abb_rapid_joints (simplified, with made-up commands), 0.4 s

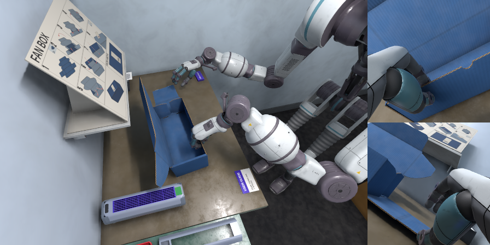R joints 11 14 48 107 83 -53 -60, 544 -602 75, 70 6 -71, 71 7 70, 50, tips 22 23 154, 30 93 155, 6 94 155. L joints 62 7 -51 104 14 -91 46, 679 -165 109, -2 -9 -100, -98 21 1, 0, tips 21 -54 151, 28 -71 154, 5 -72 154. Torso joints 475. Base. Camera 966 204 846, -29 -54 -79, -86 51 -3
T_ROB_R: MoveAbsJ [11.5,14.2,48.0,106.6,83.4,-52.6,-60.0], v10, fine, tool0;
T_ROB_R: g_MoveTo 49.8;
T_ROB_R: Set_thumb [21.8,23.1,153.6];
T_ROB_R: Set_index [30.1,92.8,154.5];
T_ROB_R: Set_middle [6.3,93.7,154.9];
T_ROB_L: MoveAbsJ [61.7,7.4,-50.9,104.0,13.6,-90.9,46.2], v10, fine, tool0;
T_ROB_L: g_MoveTo 0.0;
T_ROB_L: Set_thumb [20.8,-54.4,151.3];
T_ROB_L: Set_index [28.3,-71.0,153.7];
T_ROB_L: Set_middle [5.2,-71.8,153.9];
Set_torso [474.8];
Set_base [0.0,0.0,0.0];

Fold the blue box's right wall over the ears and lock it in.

T_ROB_R: MoveAbsJ [13.9,14.2,46.7,102.7,82.9,-50.9,-62.3], v80, fine, tool0;
T_ROB_R: g_MoveTo 49.2;
T_ROB_R: Set_thumb [22.2,23.2,153.6];
T_ROB_R: Set_middle [6.3,93.8,154.9];
T_ROB_L: MoveAbsJ [67.4,6.3,-51.1,98.6,22.2,-94.9,46.9], v60, fine, tool0;
T_ROB_L: Set_thumb [25.5,-83.7,137.1];
T_ROB_L: Set_index [28.8,-50.7,145.2];
T_ROB_L: Set_middle [6.5,-60.8,148.4];
